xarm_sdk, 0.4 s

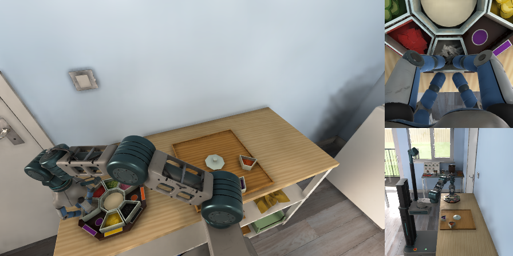R 459 428 50, 0 0 -100, -69 72 0, 26, tips 0 -22 158, 23 0 157, 0 22 158, -22 0 157. Base. Camera 20 135 723, 71 -26 -65, -34 -94 0
arm.set_servo_cartesian([459.0, 427.6, 50.3, -180.0, -0.2, -136.0])
arm.set_gripper_position(136)
arm.move_thumb(0.0, -22.2, 157.5)
arm.move_index(22.5, 0.0, 157.3)
arm.move_middle(0.0, 22.5, 157.6)
arm.move_ring(-21.9, 0.0, 157.2)
base.move(0.0, 0.0, 0.0)

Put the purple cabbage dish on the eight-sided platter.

arm.set_servo_cartesian([450.5, 365.5, 85.6, -179.9, -0.1, -144.8])
arm.set_gripper_position(128)
arm.move_thumb(0.0, -21.9, 157.6)
arm.move_index(22.6, 0.0, 157.6)
arm.move_middle(0.0, 22.3, 157.8)
arm.move_ring(-21.8, 0.0, 157.4)
